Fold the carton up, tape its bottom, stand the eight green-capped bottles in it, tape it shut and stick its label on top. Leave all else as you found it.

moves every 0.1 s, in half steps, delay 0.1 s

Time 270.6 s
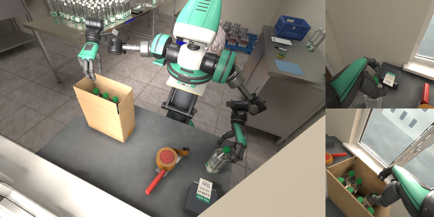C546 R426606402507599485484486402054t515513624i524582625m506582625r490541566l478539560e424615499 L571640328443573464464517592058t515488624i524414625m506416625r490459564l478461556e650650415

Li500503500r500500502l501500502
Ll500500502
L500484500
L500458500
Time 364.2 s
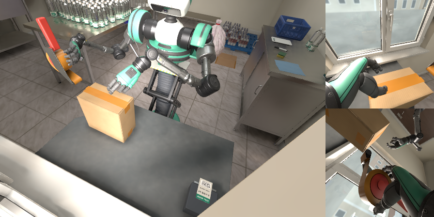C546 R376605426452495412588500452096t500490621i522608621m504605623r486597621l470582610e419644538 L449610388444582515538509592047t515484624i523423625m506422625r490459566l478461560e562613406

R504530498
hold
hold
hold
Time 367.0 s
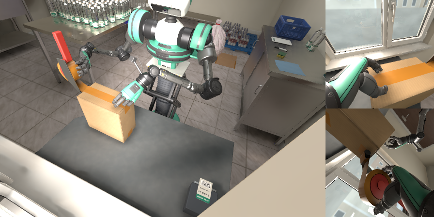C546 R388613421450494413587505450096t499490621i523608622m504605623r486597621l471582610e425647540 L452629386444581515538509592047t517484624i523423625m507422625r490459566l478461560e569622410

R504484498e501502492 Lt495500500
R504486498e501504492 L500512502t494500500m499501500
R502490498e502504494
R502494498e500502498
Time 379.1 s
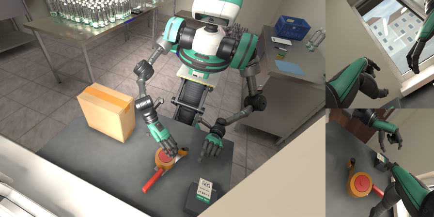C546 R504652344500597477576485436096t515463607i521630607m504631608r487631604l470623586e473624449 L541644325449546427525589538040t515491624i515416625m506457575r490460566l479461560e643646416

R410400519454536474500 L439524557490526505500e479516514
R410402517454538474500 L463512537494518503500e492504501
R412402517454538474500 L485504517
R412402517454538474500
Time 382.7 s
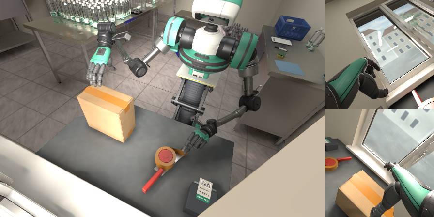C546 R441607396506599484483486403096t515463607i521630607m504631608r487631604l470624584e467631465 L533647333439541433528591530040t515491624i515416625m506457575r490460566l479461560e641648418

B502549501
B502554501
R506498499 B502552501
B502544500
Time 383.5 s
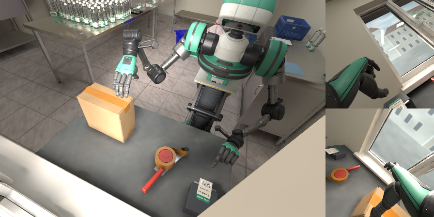C546 R471606381506599485483486402096t515463607i521630607m504631608r487631604l470624584e495631451 L563648318438541433527591531040t515491624i515416625m506457575r490460566l479461560e669648404

hold
hold
hold
hold
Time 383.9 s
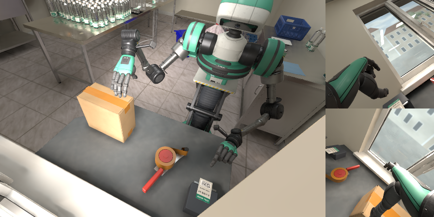C546 R469607382506599484483486403096t515463607i521630607m504631608r487631604l470624584e495631452 L561647319439541432528591530040t515491624i515416625m506457575r490460566l479461560e669648404

hold
hold
hold
hold
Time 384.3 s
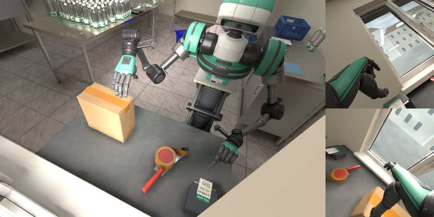C546 R470607382506599485483486402096t515463607i521630607m504631608r487631604l470624584e495631452 L561647319439541432527591530040t515491624i515416625m506457575r490460566l479461560e669648404

L504526502t500496500i500505500
L508556505t500495500
L512582505i500505500
L512588503t500496500i500505500
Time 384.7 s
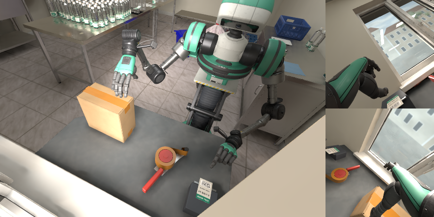C546 R470607382506599485483486402096t515463607i521630607m504631608r487631604l470624584e495631452 L562653319439541432527591531035t515488624i515419625m506457575r490460566l479461560e670647404

L510590501500498500500t500497500i500505500
L505580492t500497500i500505500
L496556480t500496500i500505500
L489528467t500496500i500504500
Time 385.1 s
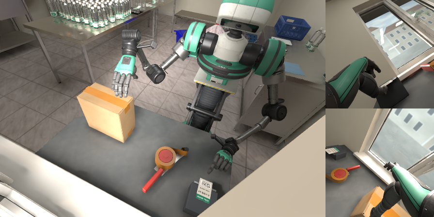C546 R470607382506599485483486402096t515463607i521630607m504631608r487631604l470624584e495631452 L564670319439541432527591531029t515484624i515425625m506457575r490460566l479461560e668646401

L485512463t500496500i500504500
L487506465t500496500i500504500
L492502477t500496500i500504500
Lt500495500i500504500
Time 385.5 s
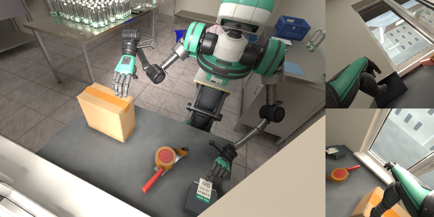C546 R470607382506599485483486402096t515463607i521630607m504631608r487631604l470624584e495631452 L561674312439541432527591530022t515480624i515430625m506457575r490460566l479461560e662645396

Lt500495500i500505500
Lt500495500i500505500
Lt500495500i500505500
Lt500495500i500505500
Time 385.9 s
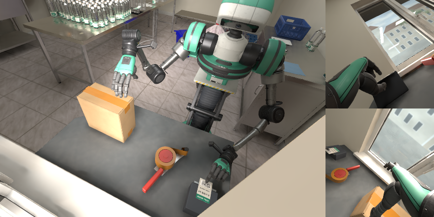C546 R470607382506599485483486402096t515463607i521630607m504631608r487631604l470624584e495631452 L561674311439541432527591531014t515474625i516435625m506457575r490460566l479461560e661645395

Lt499495500i500505500
Lt499495500i500505500
Lt500495500i501505500
Lt500495500i501505500
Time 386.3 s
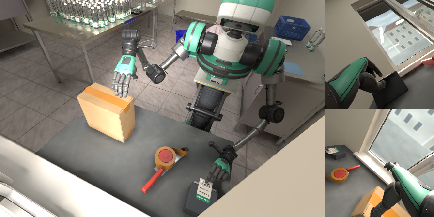C546 R470607382506599485483486402096t515463607i521630607m504631608r487631604l470624584e495631452 L561674311439541432527591531005t515468625i516441626m506457575r490460566l479461560e661645395

Lt500495500i500505500
Lt500495500i500505500
Lt500495500i500504500
Lt500495500
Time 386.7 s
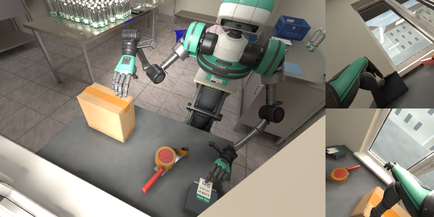C546 R470607382506599485483486402096t515463607i521630607m504631608r487631604l470624584e495631452 L561674311439541432527591531000t515463625i516446626m506457575r490460566l479461560e661645395

Lt500497499i501505499m500500499
Lt501493497i502509497m500500498r500499498l500500498
Lt501489496i502514495m500500497r500500497
Lt501487495m500500497l501500497
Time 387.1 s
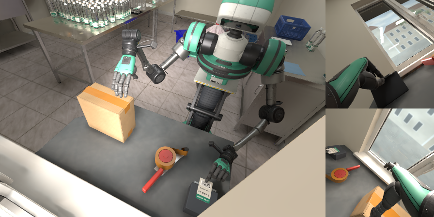C546 R470607382506599485483486402096t515463607i521630607m504631608r487631604l470624584e495631452 L561674311439541432527591531000t515462625i517448626m506457574r490460566l479461559e661645395

Li502510496m500500497r500500497
L500502500m500500497r500500497l501499497
Lm500500497
Li501509497m500500497r500500497l500500498
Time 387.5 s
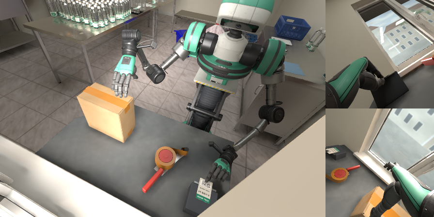C546 R470607382506599485483486402096t515463607i521630607m504631608r487631604l470624584e495631452 L561674311439541432527591531000t515462625i518450625m506457569r490460562l479460555e661645395

L500502502m500500497l500500498
Lm500500497r500499497l500500498
hold
L503498508m500500497r500499498l500499498
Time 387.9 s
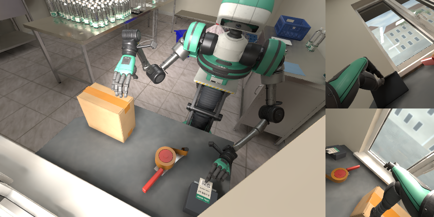C546 R470607382506599485483486402096t515463607i521630607m504631608r487631604l470624584e495631452 L561674311439541432527591531000t515461624i517450625m506456566r490460559l479460553e661645395

L508494523
L513482537
L518462548t502489496i502511496m500498499r500499499l500499499
L513432541
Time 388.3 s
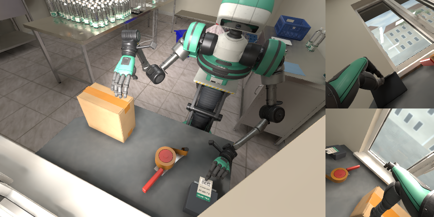C546 R469607381506599485483486402096t515463607i521630607m504631608r487631604l470624584e495631452 L562673315439541432527591531000t515460624i517449626m506456563r490459557l478459551e664646397

L501408534502500502500e531510539
L490392529r499498499e512520547
L482384527504498504500e490528549
L476382526504498504500e477524532
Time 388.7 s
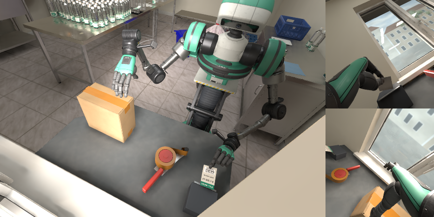C546 R470607382506599485483486402096t515463607i521630607m504631608r487631604l470624584e495631452 L563657322439542432527591532000t515459624i517449626m506455563r490458556l478458551e671648405

L472384528506498504500e486504495
L465392533506498504500e497482460
L450410550511496507500
L432428567515496509500
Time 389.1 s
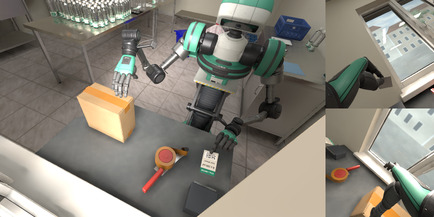C546 R470607382506599484483486402096t515463607i521630607m504631608r487631604l470624584e495631452 L557634328439542433523591536000t515459624i517449626m506455563r489457556l478458551e668649406

L415456585519494512500
L408476593519494514500e404532524
L406492597521494514500e397530538
L410496591521494514500e404514522
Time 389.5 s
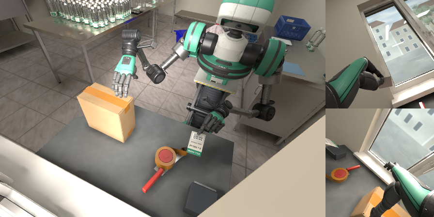C546 R470607382506599485483486402096t515463607i521630607m504631608r487631604l470624584e495631452 L542624343438545436515587547000t515459624i517449626m506455563r489457556l478458551e655652405

L423498578517494511500e418506519
L441500561513496507500e436502519
L467500535508498505500
L487500515
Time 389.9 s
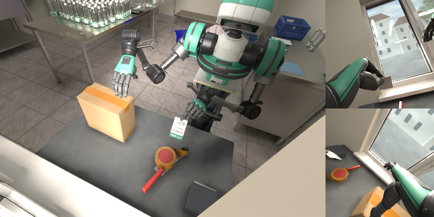C546 R470607382506599485483486402096t515463607i521630607m504631608r487631604l470624584e495631452 L527624359437548439506581558000t515459624i517449626m506455563r489457556l478458551e638654410

hold
hold
L502498498
R500494500 L500492500
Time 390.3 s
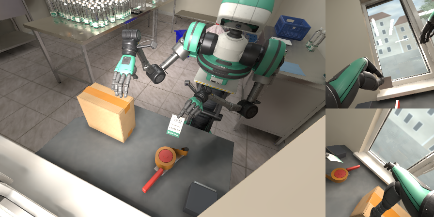C546 R470607382506599485483486402096t515463607i521630607m504631608r487631604l470624584e495631452 L525624361436548439505581559000t515459624i517449626m506455563r489457556l478458551e636655411

R500478502e500480502 L500478500e500480500
R502460502e501460508 L502460500e502460500
R502444502e501444510 L502444500e502444500
R502446502e499444508 L502446502e500446502
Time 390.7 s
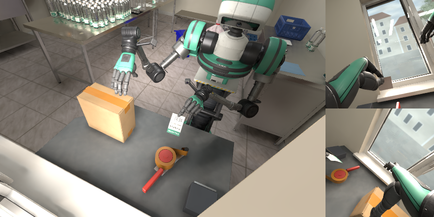C546 R470602382506599484483486403096t515463607i521630607m504631608r487631604l470624584e494627452 L525619361436548439505581559000t515459624i517449626m506455563r489457556l478458551e636651411

R500448500e499446508 L500450502e500450502
R498458498e501452508 L500458500t503491497e502452504
R498470498e507462513 L500472498e506452504
Re507480511 L500488498e506468504
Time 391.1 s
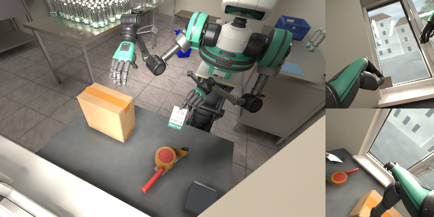C546 R470592382506599484483486403096t515463607i521630607m504631608r487631604l470624584e494616453 L525609361436548439505581559000t515459624i517449626m506455563r489457556l478458551e636641411

R500498500
hold
hold
hold
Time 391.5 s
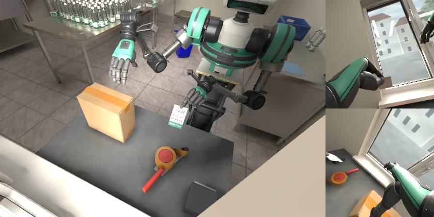C546 R470591382506599485483486402096t515463607i521630607m504631608r487631604l470624584e495613455 L525608361436548439505581559000t516459624i517449626m506455563r489457556l478458551e637637412

hold
B500499500
B500494500
B500487500
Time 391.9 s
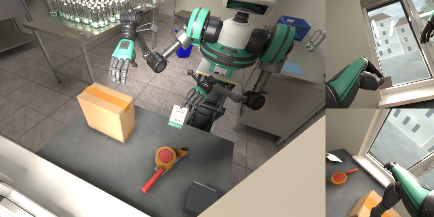C546 R470591382506599485483486402096t515463607i521630607m504631608r487631604l470624584e495613454 L525608361436548439505581559000t516459624i517449626m506455563r489457556l478458551e636637412

B500480500
B500473500
B499467500
R498500502 B499461499
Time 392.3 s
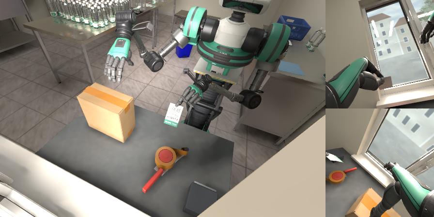C546 R464591385506599485483486402096t515463607i521630607m504631608r487631604l470624584e489613457 L519608364436548440505581559000t516459624i517449626m506455563r489457556l478458551e630637415

B499456499
B500451499
B500448500
B499445500
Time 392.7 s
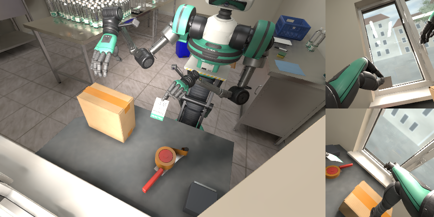C546 R448590392506599485483486403096t515463607i521630607m504631608r487631604l470624584e473613465 L503607371436548440505581559000t516459624i517449626m506455563r489457556l478458551e615637422

B499442500
B499440499
B499440499
B499441499
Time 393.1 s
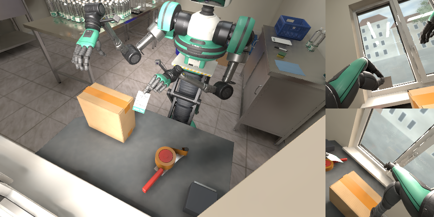C546 R427591402506599485483486403096t515463607i521630607m504631608r487631604l470624584e453613474 L482607381436548440505581559000t516459624i517449626m506455563r489457556l478458551e594637431

B500442500
B500444500
B499446500
B499450499
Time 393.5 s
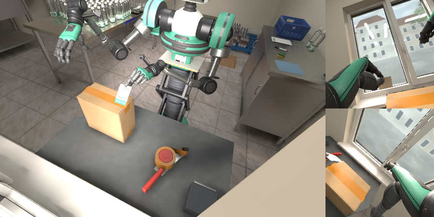C546 R403591413506599484483486403096t515463607i521630607m504631608r487631604l470624584e427613486 L458608392436548440505581559000t516459624i517449626m506455563r489457556l478458551e568637443

B499454499
B500460500
B500465500
B500472500
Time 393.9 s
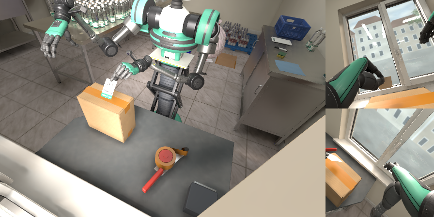C546 R388591420506599484482486403096t515463607i521630607m504631608r487631604l470624584e414613492 L443608399436548440505581559000t516459624i517449626m506455563r489457556l478458551e555637449

B499478500
B499485500
B500492500
hold
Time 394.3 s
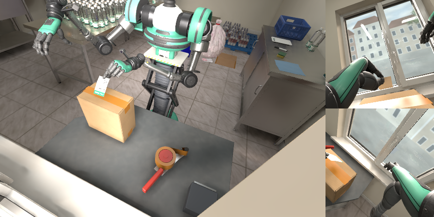C546 R379591424506599484482486403096t515463607i521630607m504631608r487631604l470624584e406613496 L435608403436548440505581559000t516459624i517449626m506455563r489457556l478458551e547637453

hold
hold
hold
hold
